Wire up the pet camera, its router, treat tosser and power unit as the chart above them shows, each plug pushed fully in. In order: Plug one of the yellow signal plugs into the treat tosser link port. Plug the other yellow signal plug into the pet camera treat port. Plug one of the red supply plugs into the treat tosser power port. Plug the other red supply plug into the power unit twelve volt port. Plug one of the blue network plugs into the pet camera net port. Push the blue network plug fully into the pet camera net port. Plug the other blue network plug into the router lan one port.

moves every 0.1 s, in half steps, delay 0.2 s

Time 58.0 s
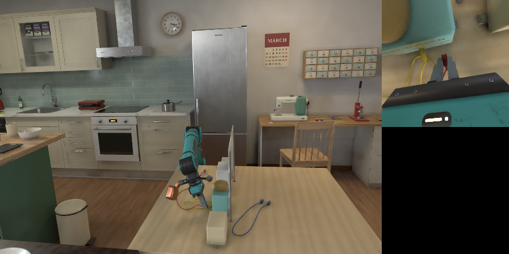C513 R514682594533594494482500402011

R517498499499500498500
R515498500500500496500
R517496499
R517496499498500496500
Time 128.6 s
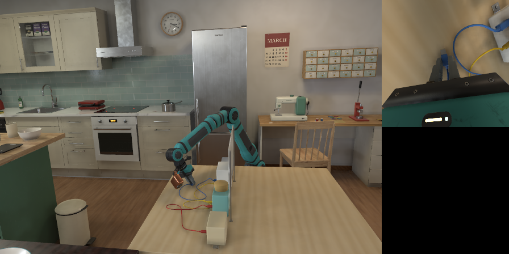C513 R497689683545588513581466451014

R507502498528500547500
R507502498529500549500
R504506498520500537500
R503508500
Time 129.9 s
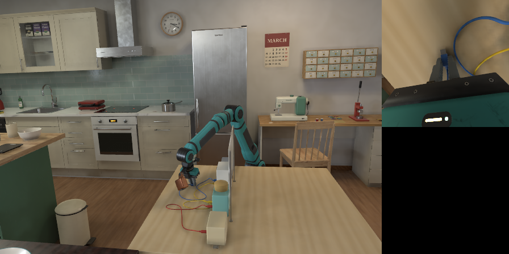C513 R498690683518594530586500448014

R501478501
R504456504500502500500
R511426517500510500500
R523410537500524500500
R538410567499546501500
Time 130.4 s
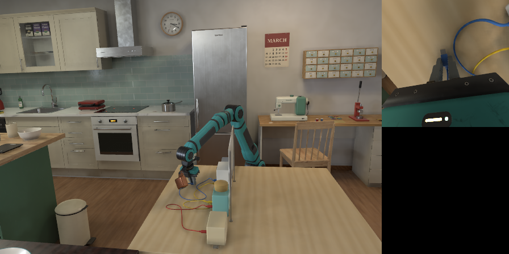C513 R498685683518594530585500447014

R553422597500564500500
R566442616500578500500
R572460625500586500500
R575486628500588500500
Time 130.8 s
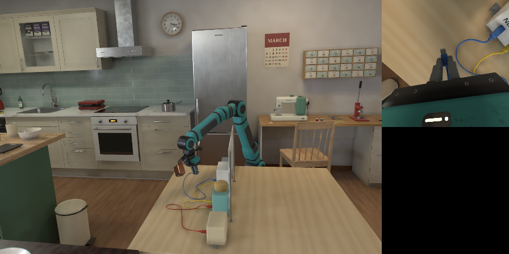C513 R505672697526594522564500423014

R574508629500588500500
R572532625500586500500
R571546618500582500500
R571548599500570500500
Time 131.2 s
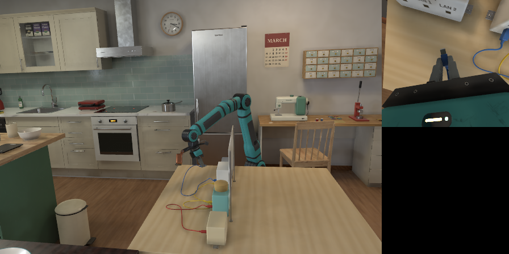C513 R517673718534594506519500402014

R572544575500554500500
R568532543500532500500
R559522516500516500500
R540510503
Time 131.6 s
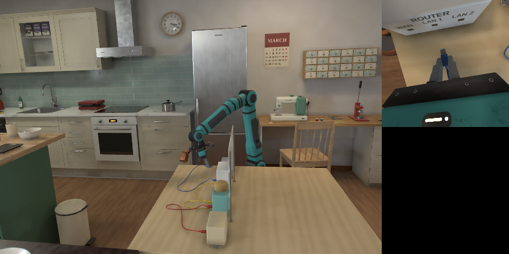C513 R528680731534594494484500401014

R522504499
hold
hold
hold
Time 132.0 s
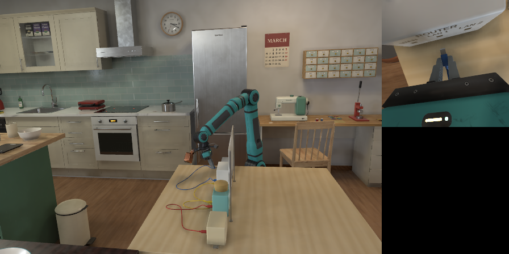C513 R533682732534594493482500402014

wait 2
R513496499
R523496498
R533496496500502500500
R535496495
R531498495
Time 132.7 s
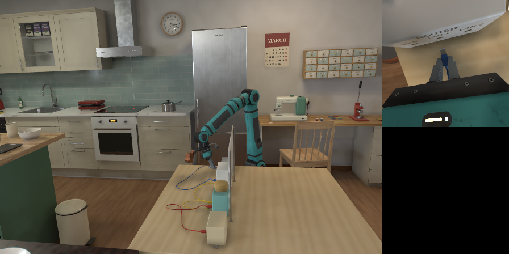C513 R535682731534594494482500402014

R524498495
R519498498498500496500
R519498498
R519498498498500496500
